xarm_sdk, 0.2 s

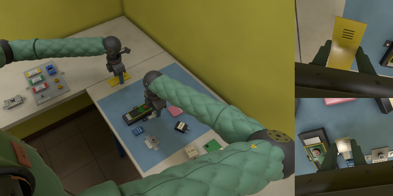R 662 36 61, 0 0 -100, -25 -97 0, 29. L 682 309 97, 0 0 -100, -25 -97 0, 52. Camera 201 -411 922, 44 48 -76, 68 -73 -6
right.set_servo_cartesian([662.0, 36.1, 60.7, 179.9, -0.2, -14.2])
right.set_gripper_position(224)
left.set_servo_cartesian([682.5, 309.4, 96.6, 179.9, 0.2, -14.5])
left.set_gripper_position(399)

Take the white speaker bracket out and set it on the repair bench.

right.set_servo_cartesian([661.6, 28.9, 28.3, 179.7, -0.2, -14.2])
right.set_gripper_position(4)
left.set_servo_cartesian([682.4, 310.0, 96.2, 179.9, 0.1, -14.5])
left.set_gripper_position(323)
